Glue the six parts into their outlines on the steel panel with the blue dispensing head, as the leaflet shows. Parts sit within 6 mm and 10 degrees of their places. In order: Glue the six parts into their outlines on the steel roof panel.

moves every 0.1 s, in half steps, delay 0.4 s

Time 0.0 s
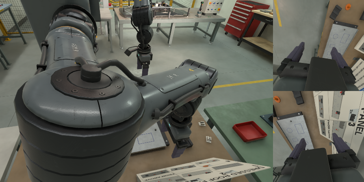C541 R539624317500600500523500403094e492529268 L515617418500600500523500403094e505498474

hold
R500496500 L500496500
R500484500e500484500 L500484500e500484500
R500470500e501466502 L500468500e502468499
R502456499e500456500 L502456499e500456500
R500448500e496458498 L500448500e497452502
R498450501e497460500 L500450500e497452502
R500454500e500458500 L500456500e498456501
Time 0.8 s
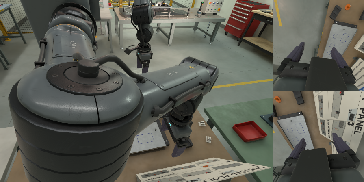C541 R539620317500600500523500403094e492526268 L515613418500600500523500403094e505494474

R500460500e500460500 L500462500e500460500
R500462500e500462500 L500460500e500462500
R500464500e500462500 L500462500e500462500
R500464500e500462500 L500464500e500462500
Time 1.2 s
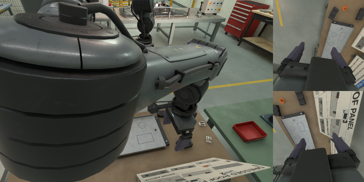C541 R539611317500600500523500403094e492519267 L515604418500600500523500403094e504486475

R500464500e500462500 L500466500e502464499
R500472500e504460502 L500474500e505470497
Re504474502 L500488500e505484497
hold
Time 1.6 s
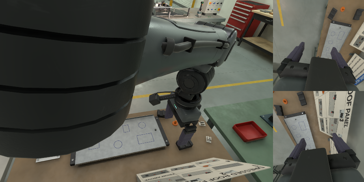C541 R540601317500600500523500403094e492508267 L515594418500600500523500403094e504476475

hold
L500498500
R500498500
hold
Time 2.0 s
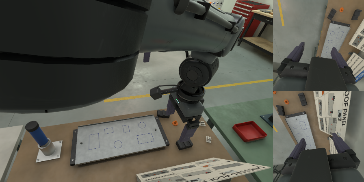C541 R540598317500600500523500403094e492503268 L516591418500600500523500403094e505471474

L499500498
L498500494498498501500
L497500485496494501500
L497502478493492500500e510516510
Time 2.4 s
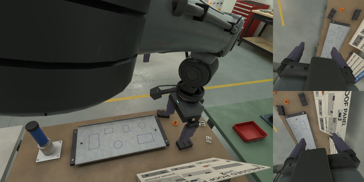C541 R539598317500600500523500403094e492503268 L515591418500600500523500403094e505472474

L495502472490490503500e512524514
L493500466488486504500e512528516
L492500457485482503500e514534520
L491498453483478504500e516540518
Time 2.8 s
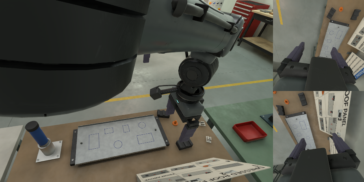C541 R539598317500600500523500403094e492503268 L515591416500600498526498404094e505472474

L493494449480476507500e515544521
L494492443480472509500e516550526
L494490440478468511500e516560526
L497486441476464512500e513562525
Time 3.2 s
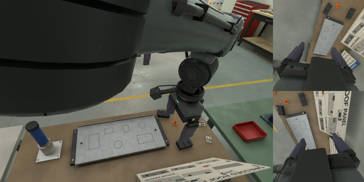C541 R539598317500600500523500403094e492503268 L513591408498599488538489408094e508478478

L504482443474460516500e509566530
L507478444474456519500e508574531
L515476448473452521500e504580529
L522474455473448524500e498584536
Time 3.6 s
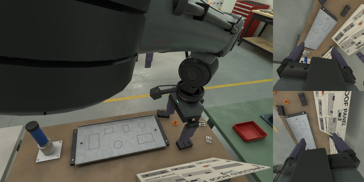C541 R539598317500600500523500403094e492503268 L512589395496596471558479422094e511490482

L528474463474446526500e490590534
L535476473475442530500e487592534
L544480483474438533500e480592534
L551488496475436537500e473596534
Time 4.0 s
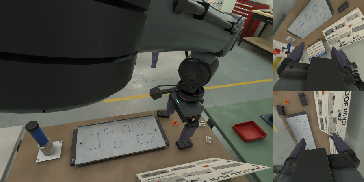C541 R540598317500600500523500403094e492503268 L515583382496586449588478457094e513510491

L556494509476434539500e464598533
L562504525477432543500e458596530
L562516539478430545500e450592530
L563528554480430548500e444590528
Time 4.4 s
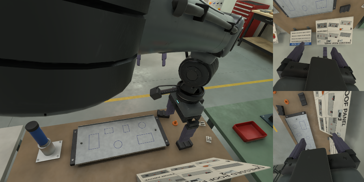C541 R539598317500600500523500403094e492503268 L524579378503574433600499504094e509530498

L560544568482430550500e435586526
L554556579484428550500e430580525
L544570594485426552500e424574524
L531582603487428551500e419568524
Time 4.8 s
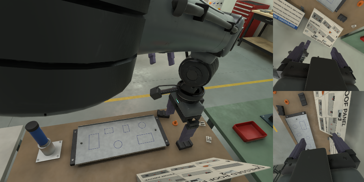C541 R540598317500600500523500403094e492503268 L536581385515567427583531546094e501546503

L520592611489428550500e415562521
L507598617492430550500e413552520
L492604623493430549500e412544518
L477606629496430547500e411538517
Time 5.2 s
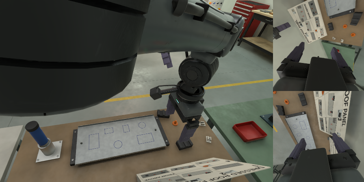C541 R539598317500600500523500403094e492503268 L547594404528567431529562572094e486564508

L459606629498434546500e413530515
L448602628500436544500e414522514
L438598627503438542500e418514512
L426592624506440540500e420508512
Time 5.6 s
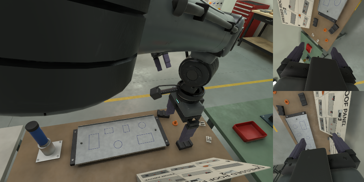C541 R539598317500600500523500403094e492503268 L547620434535577446457564564094e462577514

L420584618508442536500e423504513
L415576615509446533500e428500512
L413564609509450530500e434494510
L411554600511454526500e441492510
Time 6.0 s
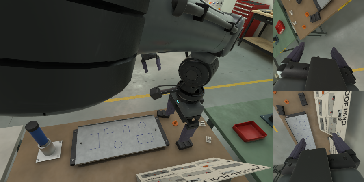C541 R539598317500600500523500403094e492503268 L535639459531587461419546537094e448581516

L413546591513458525500e445490509
L415538585512462524500e451488508
L422530577511466519500e459486507
L428526568512470516500e463488507
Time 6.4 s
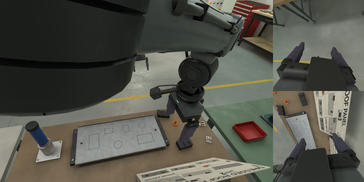C541 R539598317500600500523500403094e492503268 L516654484521595478403522502094e432580519

L437520560510474515500e469490505
L445514551509478513500e475490506
L454508542508482511500e479490505
L463506531506486508500
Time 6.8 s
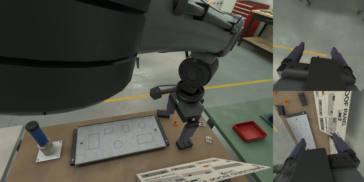C541 R539598317500600500523500403094e492503268 L496663504509599492404506473094e418577521

L473504521503490505500
L485502513504494502500
hold
hold
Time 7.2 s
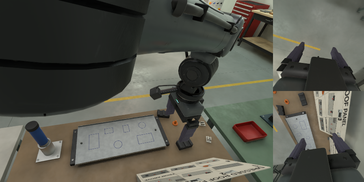C541 R539598317500600500523500403094e492503268 L486665513502600498408501460094e414575522

L500500500
hold
hold
B500501496
B500502490
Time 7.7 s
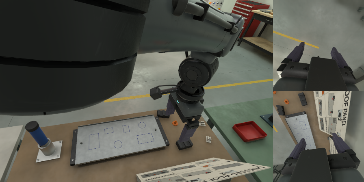C541 R539598317500600500523500403094e492503268 L483666515500600500410500457094e412574523

B501503484
B501505478
B502506472
B502507466
B502508461
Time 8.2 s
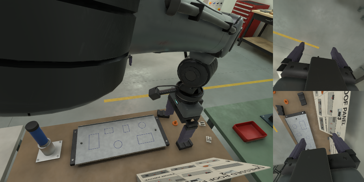C541 R538598315500600500521500402094e489503267 L485666515500600500409500459094e415574524

B502509455
B503510450
B503511445
B503512441
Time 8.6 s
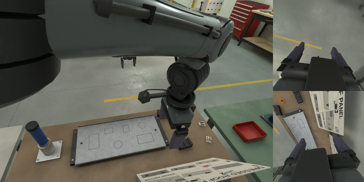C541 R531598310500600500513500401094e479503266 L494666513500600500406500466094e424574527

B504513437
B504514433
B504515429
B504515426
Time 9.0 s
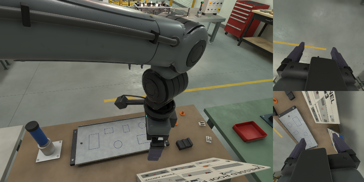C541 R514598301500600500496500400094e451503266 L513666506501600500401501483094e449574533

B505516423
B505516421
B505516420
B505517418
